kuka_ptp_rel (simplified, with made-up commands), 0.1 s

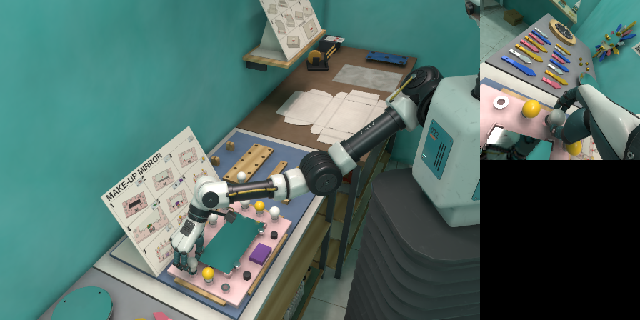R joints 46 -4 45 23 -63 -46, 644 -117 92, 0 0 -100, 74 68 0, 28, tips 15 25 125, 24 68 125, 6 68 126, -10 43 56, -22 42 51. Torso joints 455. Base. Camera 574 660 1024, -8 -80 -60, -99 13 -3

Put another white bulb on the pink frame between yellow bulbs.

PTP_REL {A1 0.09, A2 0.02, A3 -0.64, A4 0.14, A5 0.50, A6 -0.25}
GRIP(13.6)
